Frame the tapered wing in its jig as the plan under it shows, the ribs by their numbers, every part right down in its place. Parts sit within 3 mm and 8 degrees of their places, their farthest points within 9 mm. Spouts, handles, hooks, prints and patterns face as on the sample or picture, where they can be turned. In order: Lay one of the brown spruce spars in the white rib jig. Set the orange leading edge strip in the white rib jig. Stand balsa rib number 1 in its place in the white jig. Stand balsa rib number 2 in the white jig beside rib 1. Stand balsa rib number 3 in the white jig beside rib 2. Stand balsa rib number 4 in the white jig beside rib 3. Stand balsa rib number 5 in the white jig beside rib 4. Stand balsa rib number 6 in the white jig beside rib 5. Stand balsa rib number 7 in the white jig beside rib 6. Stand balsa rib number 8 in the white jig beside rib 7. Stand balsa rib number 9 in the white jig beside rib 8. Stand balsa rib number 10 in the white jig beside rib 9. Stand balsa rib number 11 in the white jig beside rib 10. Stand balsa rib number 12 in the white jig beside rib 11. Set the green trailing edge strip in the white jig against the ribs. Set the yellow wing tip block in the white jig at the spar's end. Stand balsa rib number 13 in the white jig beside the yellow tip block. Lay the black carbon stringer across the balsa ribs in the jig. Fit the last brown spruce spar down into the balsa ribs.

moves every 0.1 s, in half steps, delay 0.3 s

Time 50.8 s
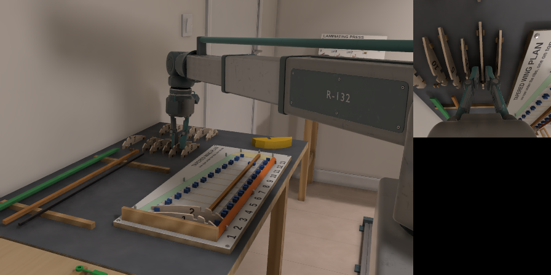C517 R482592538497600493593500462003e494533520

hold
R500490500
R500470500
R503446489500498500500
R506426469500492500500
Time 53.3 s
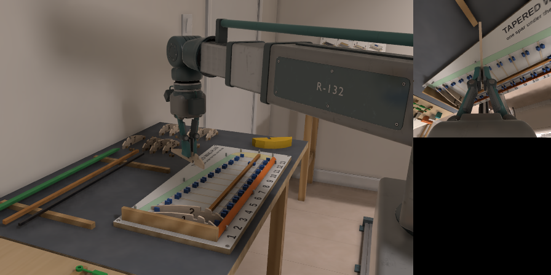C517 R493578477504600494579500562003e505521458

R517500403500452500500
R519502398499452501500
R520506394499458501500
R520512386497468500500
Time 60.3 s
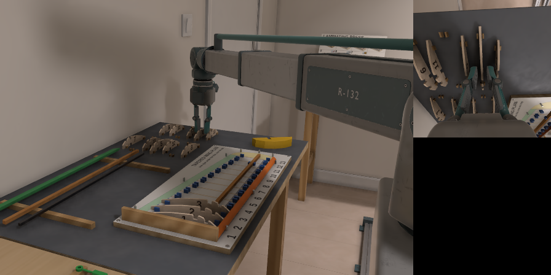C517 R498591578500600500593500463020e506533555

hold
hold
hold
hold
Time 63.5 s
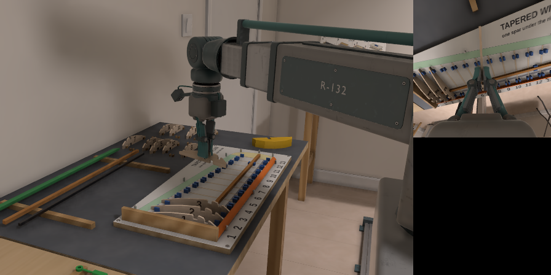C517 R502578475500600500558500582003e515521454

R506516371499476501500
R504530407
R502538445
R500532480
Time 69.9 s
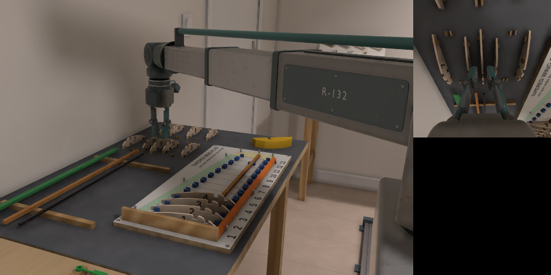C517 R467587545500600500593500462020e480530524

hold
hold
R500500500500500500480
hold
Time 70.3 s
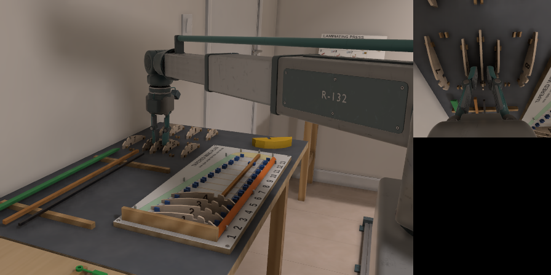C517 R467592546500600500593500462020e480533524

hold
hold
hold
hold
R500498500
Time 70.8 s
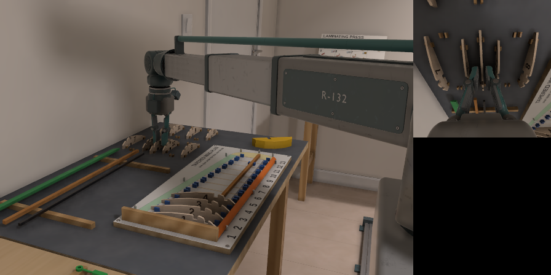C517 R467592546500600500593500462004e480533524

R500480500
R500458497
R509434480500494500500
R516422459500486500500
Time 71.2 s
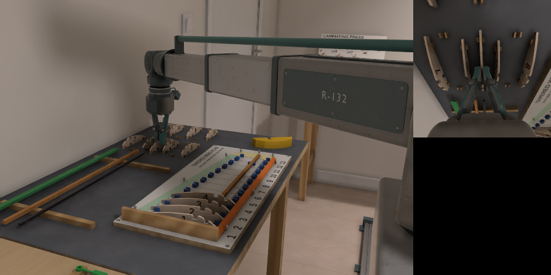C517 R467591546500600500593500462003e480533524

R528436437500474500500
R532456421500464500500
R537478414500456500500
R538490413500452500500
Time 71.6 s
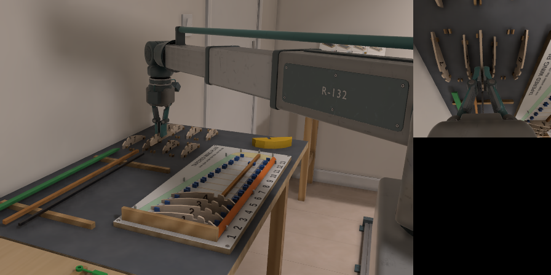C517 R469582542500600500594500466003e482523519

R538496413500452500500
R538498413500452500500
R537500414500452500500
R537500414499450499500
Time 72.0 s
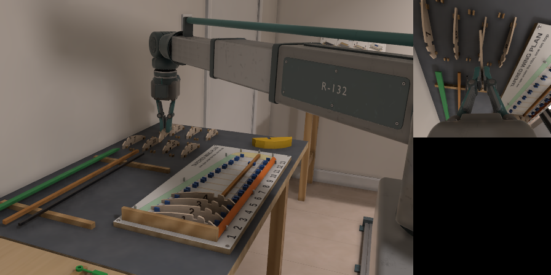C517 R474578529500600500599500489003e488521506

R537500414499450499500
R535500413499450499500
R537500412500450500500
R537500412499452501500
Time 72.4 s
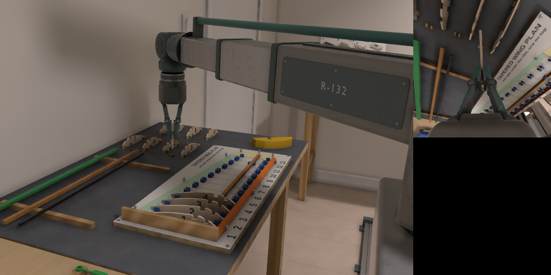C517 R480578515500600500599500515003e494521492

R538500413499452501500
R537500414499452499500
R537500414499450499500
R537500414500450500500
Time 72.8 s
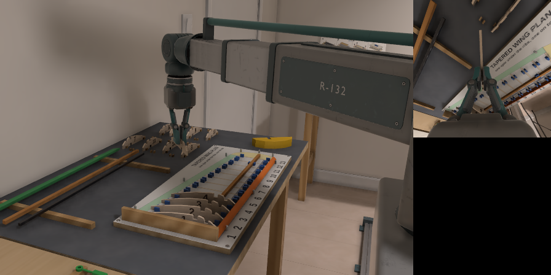C517 R486578501500600500591500541003e500521479

R538500413500450500500
R538500413500450500500
R537500412500452500500
R535500413500452500500
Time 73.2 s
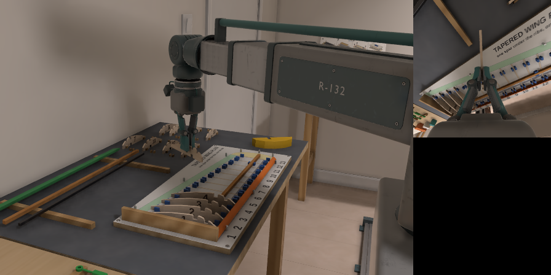C517 R492578488500600500577500564003e506521465

R538502410499452499500
R540504406499452499500
R544510399499462499500
R544518399499474501500
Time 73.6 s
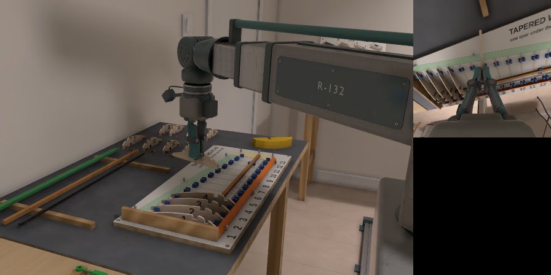C517 R498578474500600500557500582003e512521452

R532528424499486501500
R518536455
R506530483
hold
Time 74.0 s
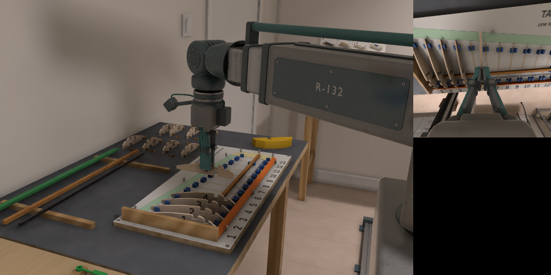C517 R504579459500600500539500592003e519523437

hold
hold
hold
R500510500
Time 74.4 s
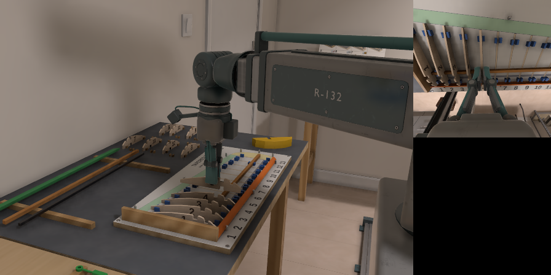C517 R506584455500600499538501593003e520526435

R500518500
R500524500
R500526500
R500524500
R500522500
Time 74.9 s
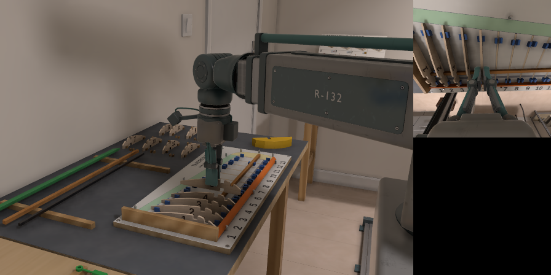C517 R506585455500600499538501593003e520528435

R500516500
hold
hold
R500508500500500500510
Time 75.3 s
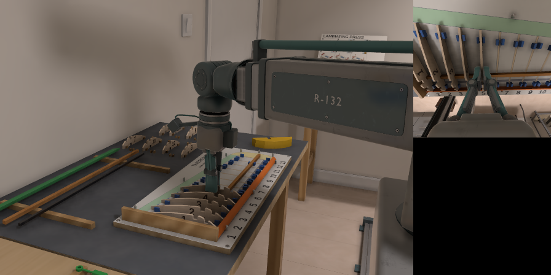C517 R506589455500600499538501593003e520530435

R500508500500500500507
hold
hold
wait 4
R500496500
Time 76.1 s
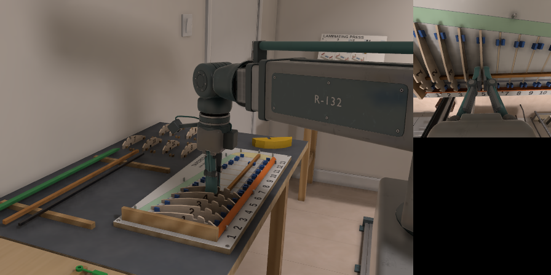C517 R506590455500600499538501593012e520531435

R500478500
R500458506500500500507
R491444534500504500500
R480444569500510500500
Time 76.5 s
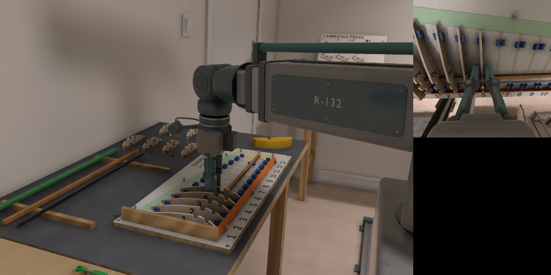C517 R506589455500600499538501593013e520530435

R470460604500522500500
R465476622500534500500
R464490632501544501500
R464496635501548501500
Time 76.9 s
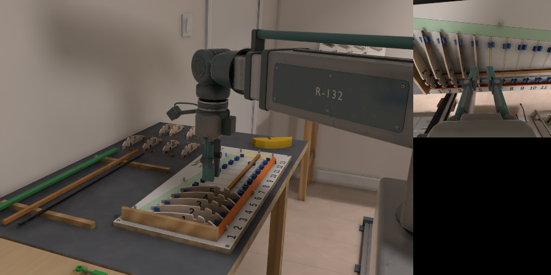C517 R504581463500600499542501591020e518524443

R464498635503550500500
R464500635503550500500
R462500634503552500500
R462500634503552500500
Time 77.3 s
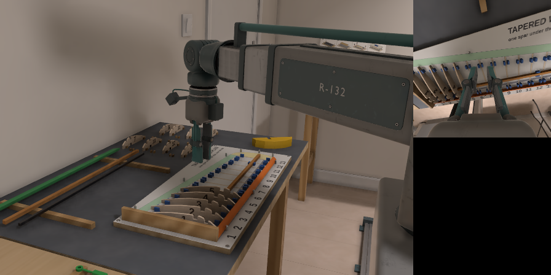C517 R498579484499600500563501578020e511523463

R462500634501552501500
R462500634501550501500
R462500634501550501500
R464500635501550499500
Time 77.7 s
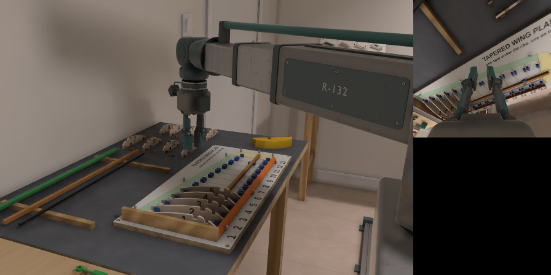C517 R492579505500600501582500557020e505523483

R464500635501552499500
R464500635501552499500
R462500634503552500500
R464500632503550500500
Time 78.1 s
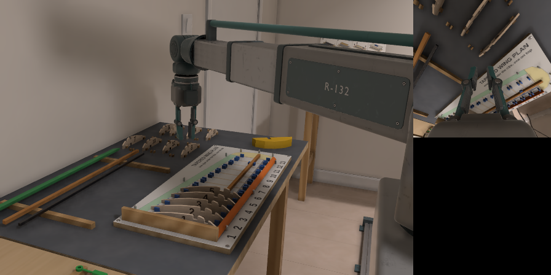C517 R486579526500600501595500533020e498523504

R464500632501550501500
R465500634501550501500
R464500635501552501500
R462502634503550500500
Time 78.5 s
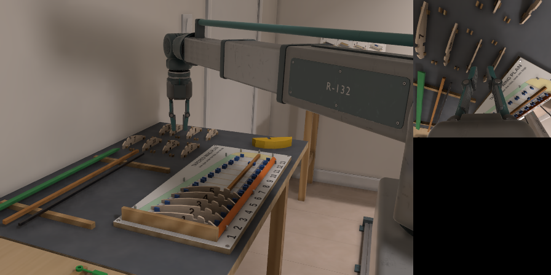C517 R480579547501600502600499505020e491523524

R461502635503548500500
R462504637503544500500
R462508637503532500500
R465518628500522500500
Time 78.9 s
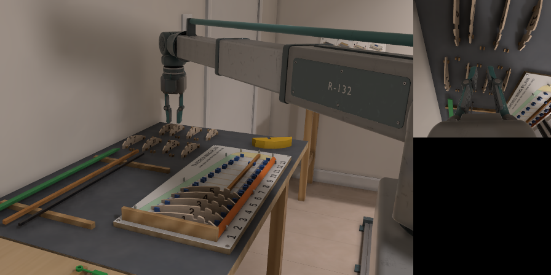C517 R474579569501600503597500478020e485523545

R474530592
R486538552
R495532518
hold
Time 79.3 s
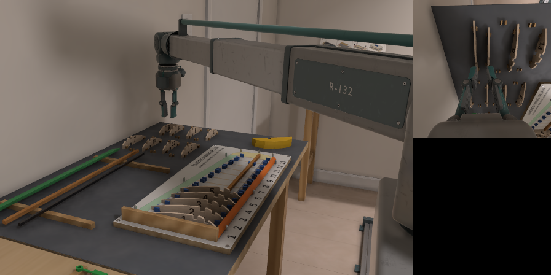C517 R469582589502600503593500463020e479525565

hold
hold
hold
R500514500
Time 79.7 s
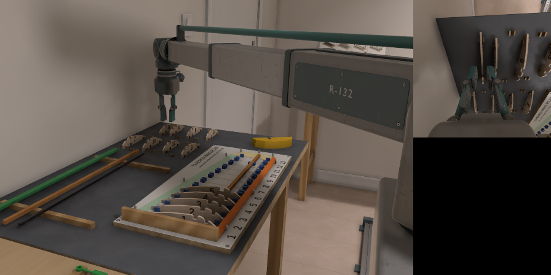C517 R468586591501600503593500462020e478528567

R500528503
R500536503
R501534501
R500524500501500501500
R500512500
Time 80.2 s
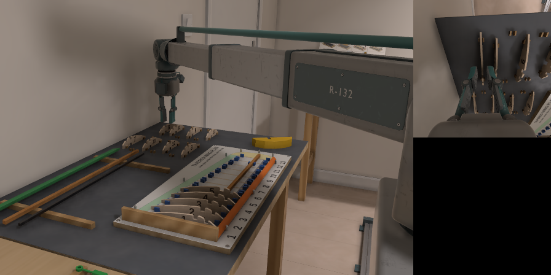C517 R468588591501600503593500463020e478531567

R500504500
R500500500500500500480
hold
hold
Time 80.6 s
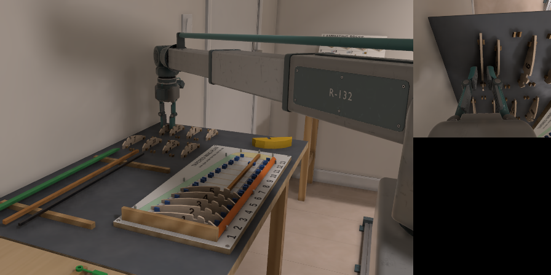C517 R468592591501600503593500463020e478534567

hold
hold
hold
R500498500
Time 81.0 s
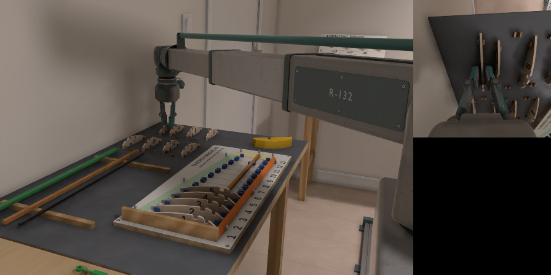C517 R468592591501600503593500463004e478534567

R500478500
R501456496
R507432476500496500500
R516422451500490500500
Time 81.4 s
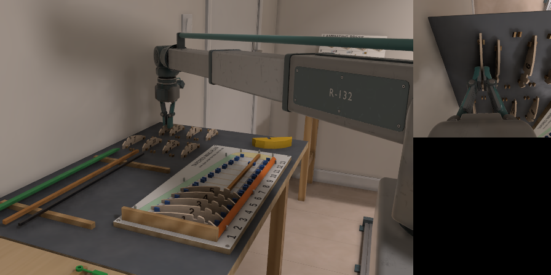C517 R468591591501600503593500463003e478533567

R527436416500478500500
R534456392500468500500
R539480376500458500500
R542492373500454500500
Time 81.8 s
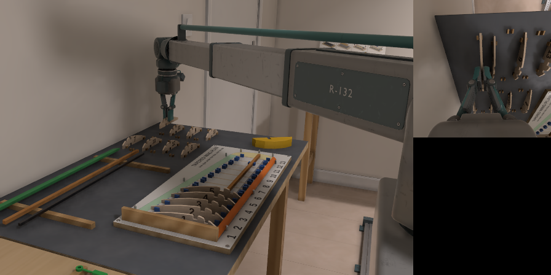C517 R470582587501600503594500465003e481523561

R542496373500450500500
R542498373500450500500
R540500372499448499500
R540500372499448499500
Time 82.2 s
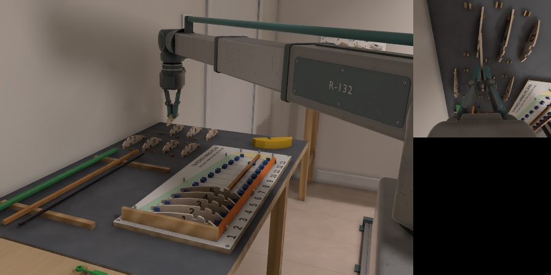C517 R476578568500600504599501487003e488521541

R540500372499448499500
R540500372500450500500
R540500372500450500500
R540500372500450500500
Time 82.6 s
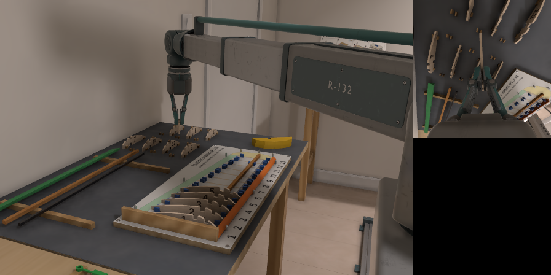C517 R482578548499600503599500515003e495521521

R540500372500448500500
R540500372500448500500
R540500372499448499500
R540500372499450499500
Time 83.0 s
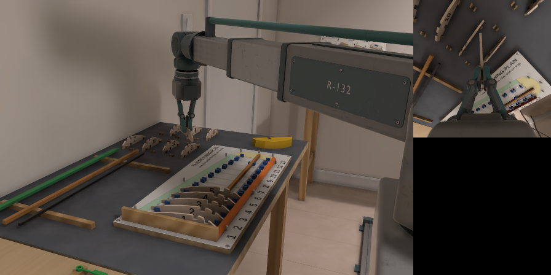C517 R489578528498600503591500541003e502521501

R540500372499450499500
R540500372499450501500
R542500373499448501500
R542500373500448500500
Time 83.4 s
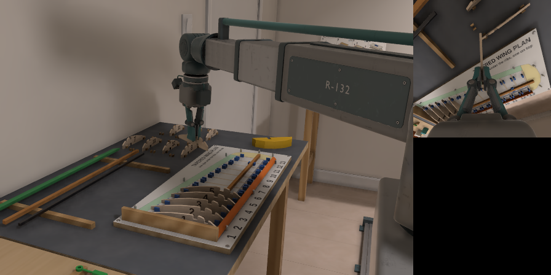C517 R495578508498600503576500565003e509521482

R542502371499450499500
R542502368499456499500
R543508366499466499500
R540518375500478500500
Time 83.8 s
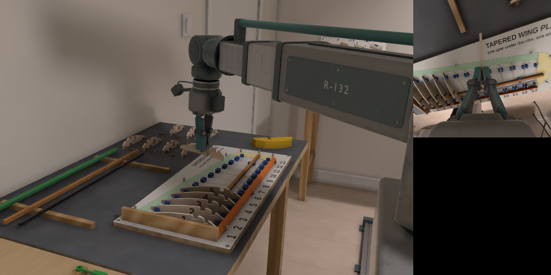C517 R501578488497600502555500584003e516521462

R530530410
R518538449
R506530480
hold
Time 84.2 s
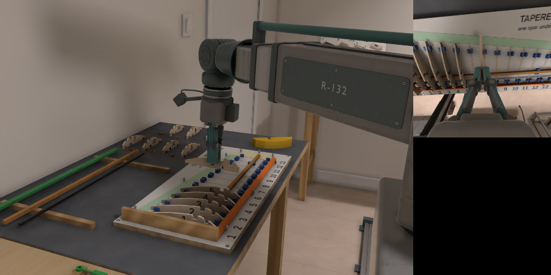C517 R508579467497600501539500592003e523523443

hold
R500502500
hold
hold
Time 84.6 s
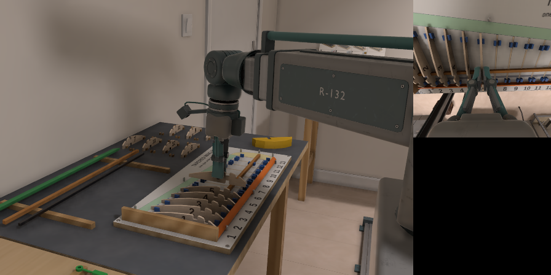C517 R509584463497600501538500593003e524526441

R500510500
R500518500
R500526500
R500528500
R500526500
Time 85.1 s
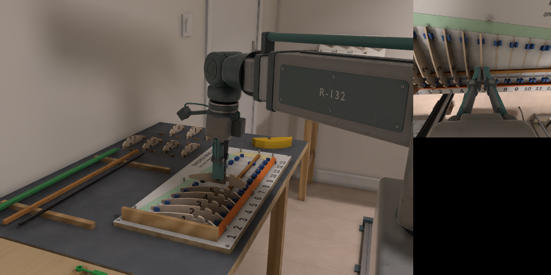C517 R509585463497600501538500593003e524527441

R500520500497498500500
R500516500
R500510500
hold
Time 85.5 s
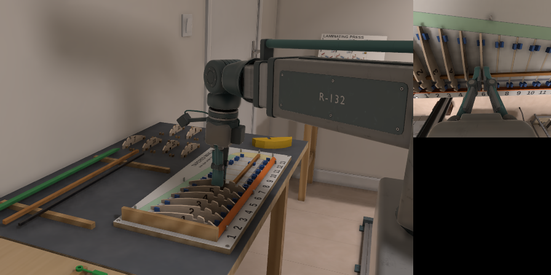C517 R509589463497600501538500593003e524530441

hold
R500510500500500500510
R500510500500500500507
hold
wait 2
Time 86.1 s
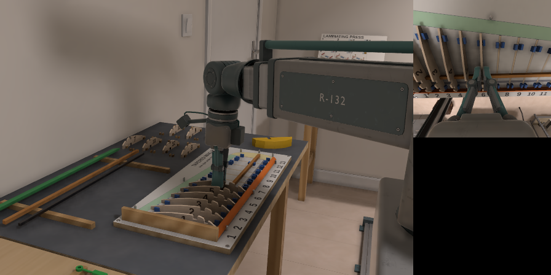C517 R509589463497600500537501593004e524530442

hold
R500486500
R500464500
R490448515500506500507
